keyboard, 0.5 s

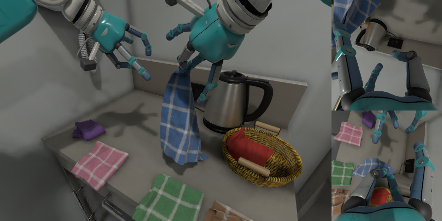R 40 94 321, -40 71 58, 82 0 57, 0, tips 0 -3 124, 75 0 122, 0 6 128, -75 0 122. L -65 100 418, 62 67 41, -71 70 -6, 32, tips 0 23 123, 93 0 112, 0 -23 123, -96 0 109. Base. Head 17 32. Camera 507, 0 52 85, 100 0 0

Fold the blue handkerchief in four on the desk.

R> r7 k1 e1 L> a20 r21 s1 x15 thumb 0 -6 -1 index 2 0 -2 middle 0 7 -2 ring 1 0 1
